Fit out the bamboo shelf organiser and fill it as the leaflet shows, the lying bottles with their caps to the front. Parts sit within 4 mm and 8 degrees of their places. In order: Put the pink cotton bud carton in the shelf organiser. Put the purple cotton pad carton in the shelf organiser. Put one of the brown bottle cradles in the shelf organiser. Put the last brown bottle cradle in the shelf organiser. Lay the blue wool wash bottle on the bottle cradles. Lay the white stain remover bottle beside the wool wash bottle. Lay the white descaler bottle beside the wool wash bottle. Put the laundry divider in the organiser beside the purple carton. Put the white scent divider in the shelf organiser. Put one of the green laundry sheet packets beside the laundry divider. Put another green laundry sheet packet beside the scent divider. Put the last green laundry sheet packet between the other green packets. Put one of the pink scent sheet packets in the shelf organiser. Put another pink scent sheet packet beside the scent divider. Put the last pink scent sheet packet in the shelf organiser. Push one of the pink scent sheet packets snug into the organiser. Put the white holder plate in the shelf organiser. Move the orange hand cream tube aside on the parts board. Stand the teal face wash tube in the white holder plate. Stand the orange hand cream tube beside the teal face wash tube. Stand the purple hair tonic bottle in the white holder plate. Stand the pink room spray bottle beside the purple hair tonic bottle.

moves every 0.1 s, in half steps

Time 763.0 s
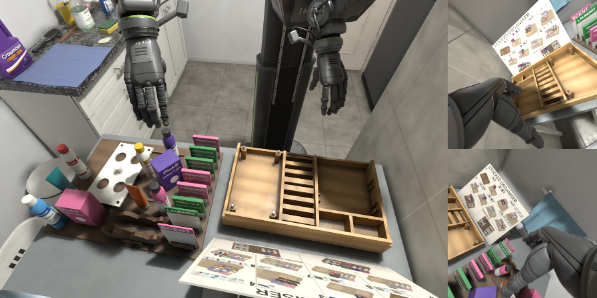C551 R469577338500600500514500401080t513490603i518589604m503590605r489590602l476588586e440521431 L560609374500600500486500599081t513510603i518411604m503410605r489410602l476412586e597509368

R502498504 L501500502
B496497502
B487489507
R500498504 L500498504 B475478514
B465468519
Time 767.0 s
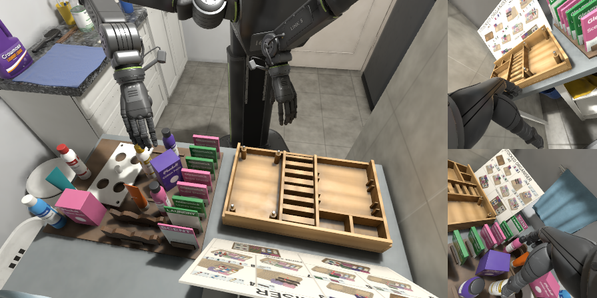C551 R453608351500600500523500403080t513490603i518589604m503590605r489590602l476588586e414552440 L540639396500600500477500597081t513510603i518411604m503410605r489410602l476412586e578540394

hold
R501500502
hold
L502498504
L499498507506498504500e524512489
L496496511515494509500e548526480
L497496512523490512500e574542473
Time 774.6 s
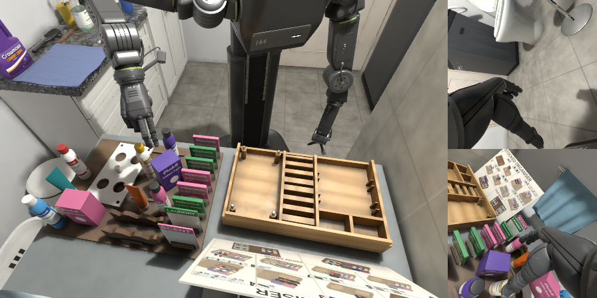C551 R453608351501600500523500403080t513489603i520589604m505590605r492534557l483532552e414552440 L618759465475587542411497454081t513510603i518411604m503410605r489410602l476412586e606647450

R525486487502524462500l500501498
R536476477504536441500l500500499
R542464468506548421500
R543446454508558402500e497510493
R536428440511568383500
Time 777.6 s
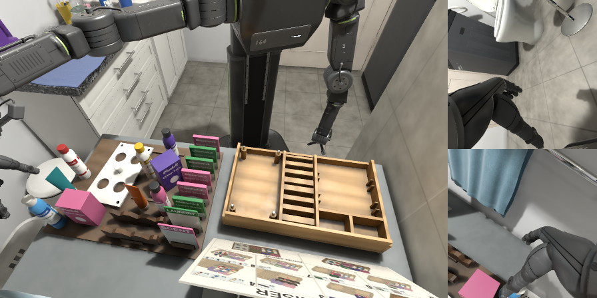C551 R394606309521598497483500401080t513489603i520589604m505590605r492533555l482533550e422570398 L618759465475587542411497454081t513510603i518411604m503410605r489410602l476412586e606647449

R507488501498502490500
hold
hold
hold
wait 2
R502496505
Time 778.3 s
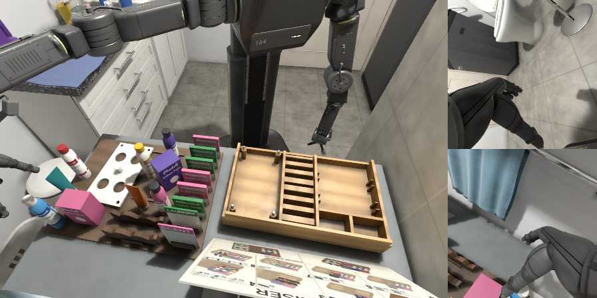C551 R395604309526597496482500402080t513489603i520589604m505590605r492533555l482533550e423569398 L618759465475587542411497454081t513510603i518411604m503410605r489410602l476412586e606647449

hold
hold
hold
R507486510t500501500i500497501m500499500
R512480517t500506501i500492501m500493500
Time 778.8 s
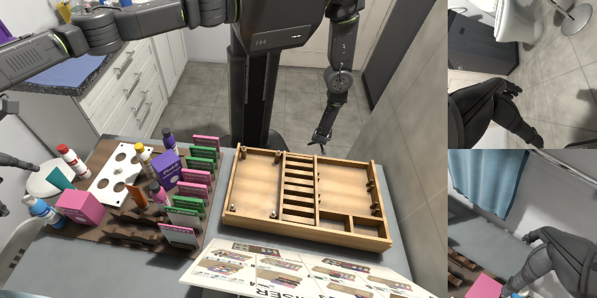C551 R395603309526597496482500402080t513490603i520587605m505589605r492533555l482533550e422569399 L618759465475587542411497454081t513510603i518411604m503410605r489410602l476412586e606647449

R524492533t500509501i500493501m500490500
R534520546t500508501i500495500m500495500
R537558553498498501500t500503501i500499500m501500500
R535588548t500509501i500496500m500496500r500500499l500500499
R524606533t500501500i500499500m500498500r500501500
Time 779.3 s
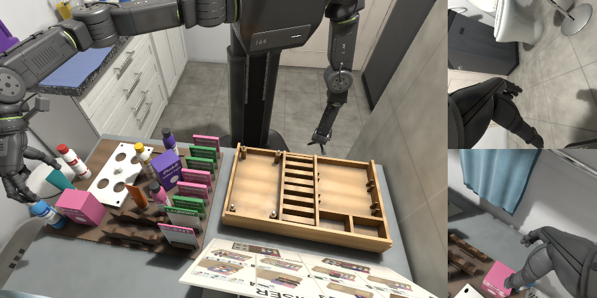C551 R401613318525597495483499401066t513501605i520579605m506581605r492533555l482533550e416572413 L618759466475587542411497454081t513510603i518411604m503410605r489410602l476412586e606647449

R513608518t500505500i500497500m500497500
R506590508t500497499i500501500r500500501
R502566504l500500501
R502536504
R502516504
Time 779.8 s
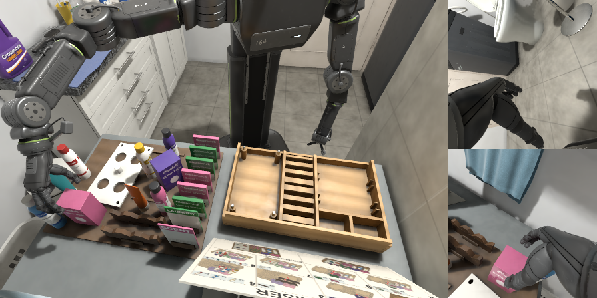C551 R402629319525597495483500401067t513500604i520579605m506579605r492534556l482532550e415574414 L618759465475587542411497454081t513510603i518411604m503410605r489410602l476412586e606647449

hold
hold
hold
R501512502
R503528501502502499500
R503538501
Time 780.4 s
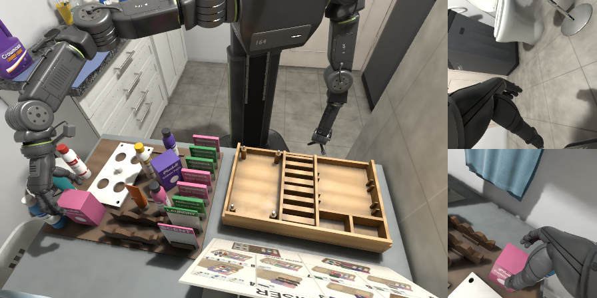C551 R402632319526597496483500402067t513500604i520579605m506579605r492534556l482533550e415574414 L618759465475587542411497454081t513510603i518411604m503410605r489410602l476412586e606647449

R503538501
R501524502
hold
hold
Rt500504500i500498500m500497500
Rt500506500i500496500m500495500
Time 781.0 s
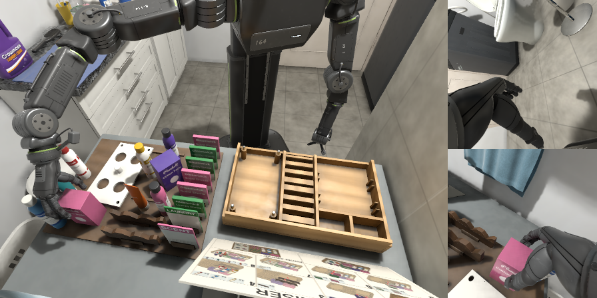C551 R402636319526597496482500402066t513500604i520579605m506579605r492534556l482533550e416575412 L618759465475587542411497454081t513510603i518411604m503410605r489410602l476412586e606647449

Rt500506500i500496500
Rt500506500i500496500m500495500
Rt500505500i500496500m500495500
Rt500505500i500496500m500495500
Rt500505500i500496500m500495500
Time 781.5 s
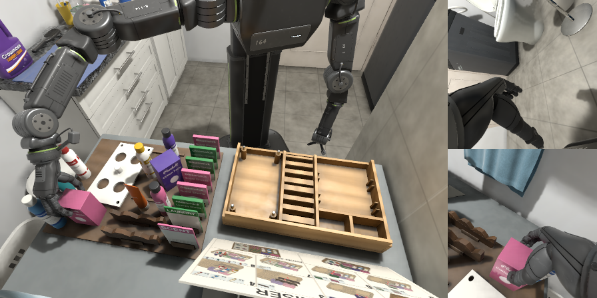C551 R402636319526597496482500402050t513509604i520573605m506571605r492534556l482533550e416575412 L618759465475587542411497454081t513510603i518411604m503410605r489410602l476412586e606647449

Rt500505500i500496500m500495500
Rt500499500i500496500m499500500
Ri500495500
Rt500502500i500499500m500498500
Rt500509500i500499500m500496499r500500498l500500499
Rt501514499i500497500m500494499l501500498
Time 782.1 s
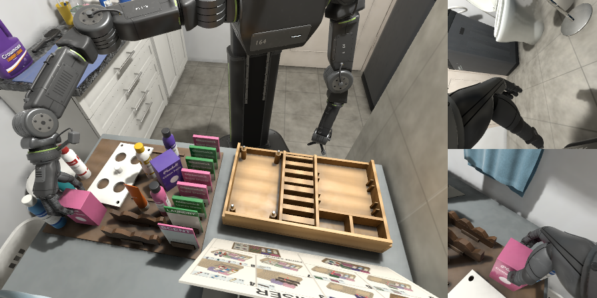C551 R402636319526597496482500402047t513509605i520569606m505569605r492534556l482533550e416575412 L618759465475587542411497454081t513510603i518411604m503410605r489410602l476412586e606647449

Rt501514499i500495500m500494499r500500497
R501494502i499494499m500493498l501501498
R503474501502500499500r500500498l501500498
R503448501505500496500r500500498
R506412499510500493500m500493499r500500498l500500498
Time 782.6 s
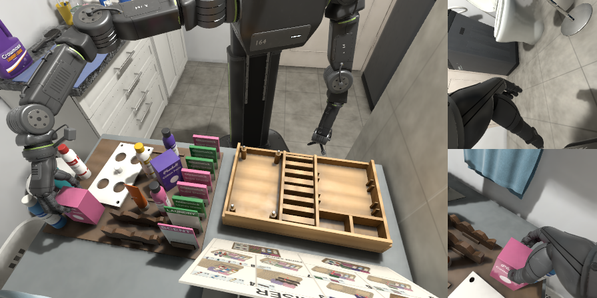C551 R402631319527596497482502402045t513511605i519569605m505568605r492534552l483533547e416574412 L618759465475587542411497454081t513510603i518411604m503410605r489410602l476412586e606647449

R512386497517500488500
R528374494519500485500i500495500r500500498l500500498
R546374490519500485500
R570384486515500489500t500513498r500500498l500500498
R590396481510500493500
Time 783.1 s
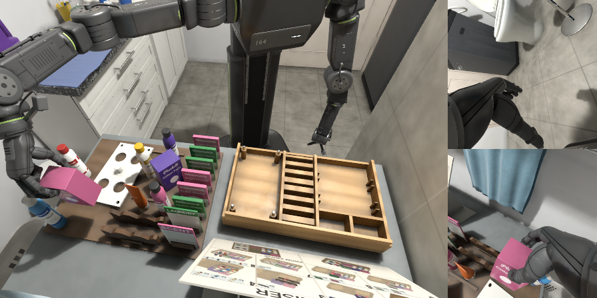C551 R411607317536593509483516403045t513511605i520569605m505568605r492533549l482533544e417571408 L618759465475587542411497454081t513510603i518411604m503410605r489410602l476412586e606647449

R608414477504500498500
R619430477t500512498r500501499l500501499e510484482
R627444475496500502500e508484483 Le503500501
R632452476496500502500
R632458477496500502500
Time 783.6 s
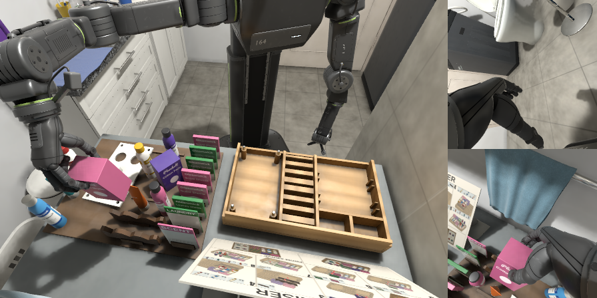C551 R437593312535593509482515403045t513511604i520569605m505569605r492534548l482534543e419568404 L618759466475587542411497454081t513510603i518411604m503410605r489410602l476412586e606647449

R635464478496500502500r499501499l500501500
R636468480496500502500
R636472480496500502500
R637474482496500502500
R639478481496500502500e540476447
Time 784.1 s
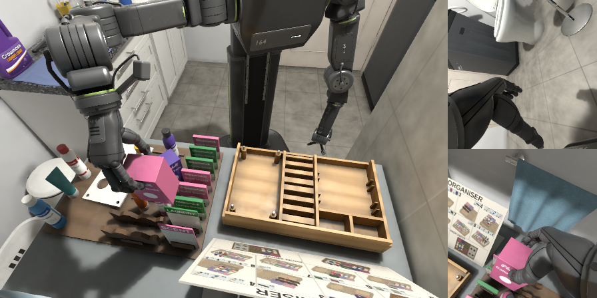C551 R465587307533594506482513403045t513511604i520569605m505569605r491535547l482535543e425565395 L618759465475587542411497454081t513510603i518411604m503410605r489410602l476412586e607647449

R639482483495500502500
R638486486
R639490488495500502500
R640494489
R640498489496500502500e568470443
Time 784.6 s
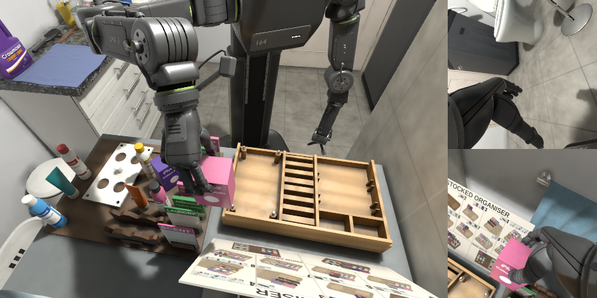C551 R495585304531595503481510402045t513511604i520569605m505569605r491535547l482535543e436561383 L618759465475587542411497454081t513510603i518411604m503410605r489410602l476412586e607647449

R640502489496500502500e575462447
R639506492495500502500e582464448
R639508492495502502500e588476447 Le499500498
R638514495495502502500e595486448
R639518496e601488452
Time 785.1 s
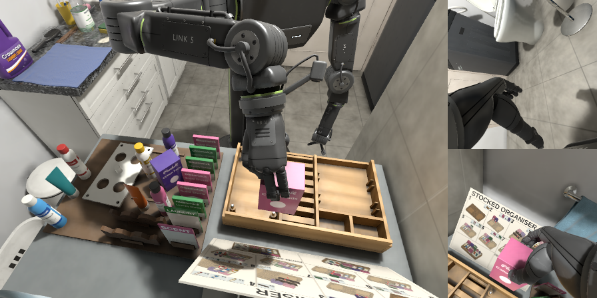C551 R525588302529596500480506402045t513511604i520569605m505569605r491535547l482535543e454554371 L618760465475587542411497454081t513510603i518411604m503410605r489410602l476412586e607647449

R637522497496500502500e607480460
R635526498495500502500e611484465
R634528501e616492470
R634532501495500502500e620504474
R632536502495500502500e625512481
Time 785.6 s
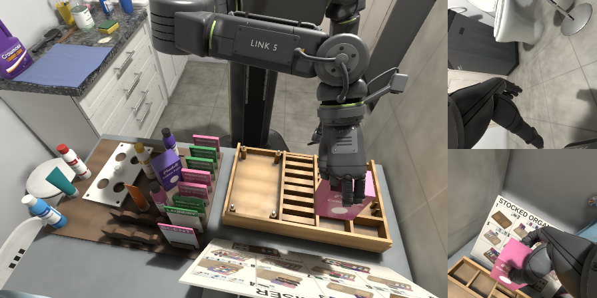C551 R554594301527596498480504402045t513511604i520569605m505569605r491535547l482535543e478552364 L618760465475587542411497454081t513510603i518411604m503410605r489410602l476412586e606647449

R632540502495502502500e628520488
R629548503495502502500e630530496 Le504500500
R621558505495502502500e626540502
R598578504
R571590503
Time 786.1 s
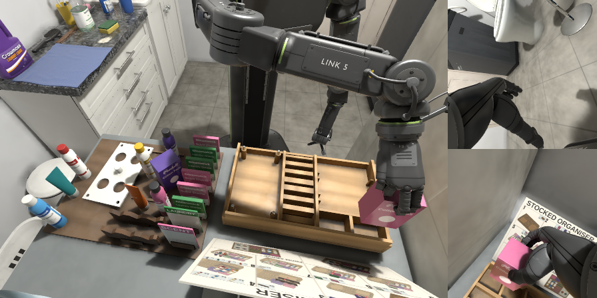C551 R580606302525597495479501402045t513511604i520569605m505569605r491535547l482535543e504558364 L618760466475587542411497454081t513510603i518411604m503410605r489410602l476412586e606647449

R540588502
R516570502
R503542501
R496520502
hold
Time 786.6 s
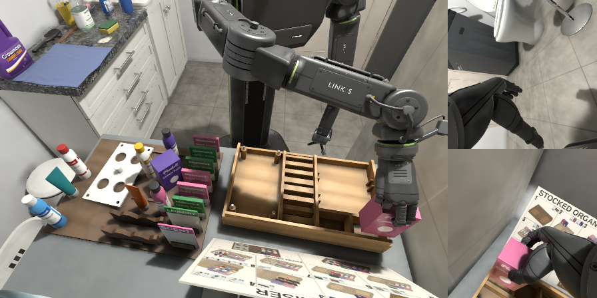C551 R583618302525597495479500402045t513511604i520569605m505569605r491535547l482535543e511566364 L618760465475587542411497454081t513510603i518411604m503410605r489410602l476412586e606647449

R496500502
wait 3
R496498502
R494498501
hold
hold
R496498502
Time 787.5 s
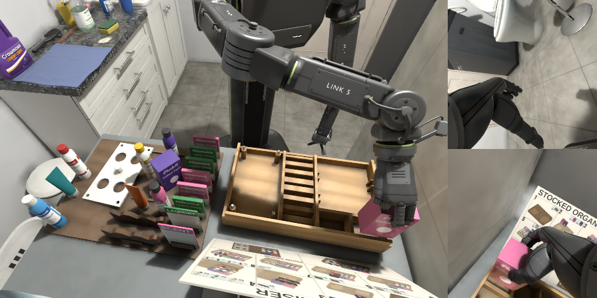C551 R583618302525597495479500402045t513511604i520569605m505569605r491535547l482535543e510567364 L618760465475587542411497454081t513510603i518411604m503410605r489410602l476412586e606647449

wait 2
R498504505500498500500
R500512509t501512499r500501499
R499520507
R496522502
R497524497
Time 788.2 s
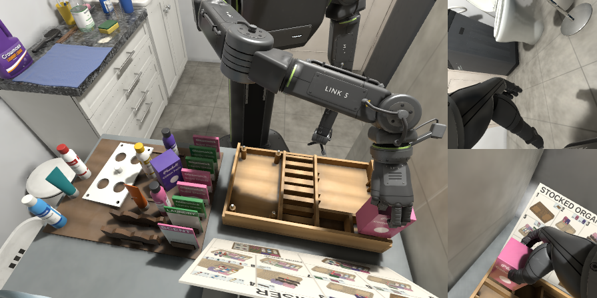C551 R583621302525597495480500402045t513511604i520569605m505568605r491536547l482535543e510568364 L618760465475587542411497454081t513510603i518411604m503410605r489410602l476412586e606647449

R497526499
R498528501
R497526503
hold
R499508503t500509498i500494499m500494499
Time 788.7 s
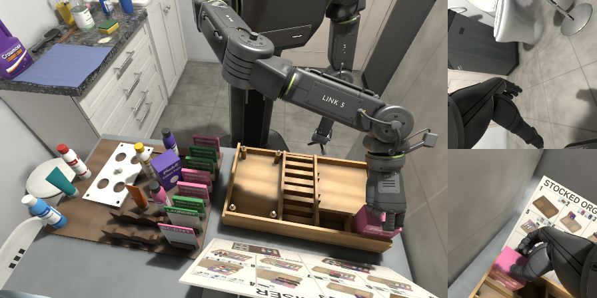C551 R583627302525597495480500402029t514521604i519564605m505562604r491536547l482535543e510571364 L618760465475587542411497454081t513510603i518411604m503410605r489410602l476412586e606647449

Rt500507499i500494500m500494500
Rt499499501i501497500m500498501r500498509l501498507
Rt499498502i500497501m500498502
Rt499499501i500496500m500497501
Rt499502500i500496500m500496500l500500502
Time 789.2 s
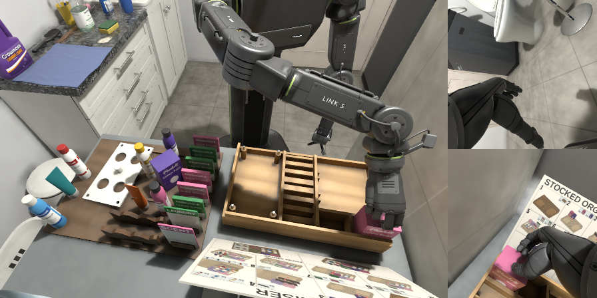C551 R583627302525597495480500402021t513524604i520558605m505557605r491534555l482533550e510572364 L618760465475587542411497454081t513510603i518411604m503410605r489410602l476412586e606647449

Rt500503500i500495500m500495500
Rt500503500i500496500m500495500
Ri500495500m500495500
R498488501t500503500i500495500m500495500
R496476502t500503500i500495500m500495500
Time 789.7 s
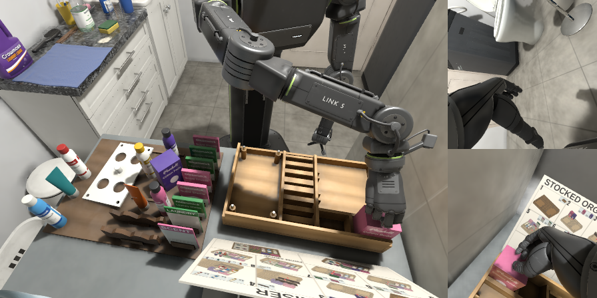C551 R583627302525597495480500402010t513527604i520551605m505550605r491534556l482533550e510571364 L618760465475587542411497454081t513510603i518411604m503410605r489410602l476412586e606647449

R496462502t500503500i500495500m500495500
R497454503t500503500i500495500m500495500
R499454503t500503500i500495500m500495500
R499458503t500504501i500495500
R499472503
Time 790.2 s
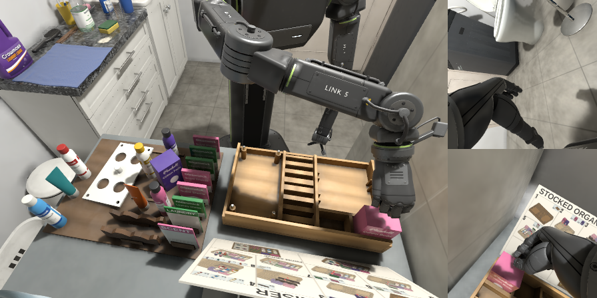C551 R583619302525597495480500402000t513532604i520544606m505542606r491534556l482533550e510567364 L618760466475587542411497454081t513510603i518411604m503410605r489410602l476412586e606647449

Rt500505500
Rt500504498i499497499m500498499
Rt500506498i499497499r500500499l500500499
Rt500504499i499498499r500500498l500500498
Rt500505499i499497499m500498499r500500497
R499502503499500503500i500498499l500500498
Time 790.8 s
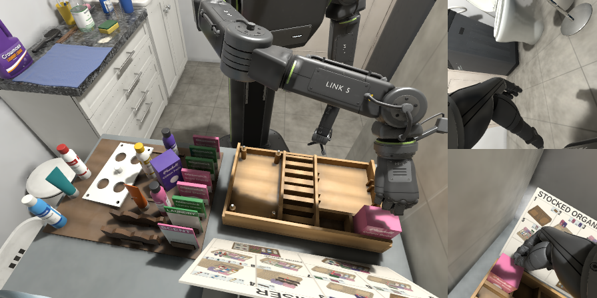C551 R583617302525597495480500402000t513535605i520542606m505542605r491534553l482533548e509567364 L618760465475587542411497454081t513510603i518411604m503410605r489410602l476412586e606647449

R499508503500500504500t500504498r500500498
R502514504499500507500t500503499i500498499m500499499r500500499
R502516504499502507500r500500501
R501520502499502507500t501505499m500498499r500500501
R499522498
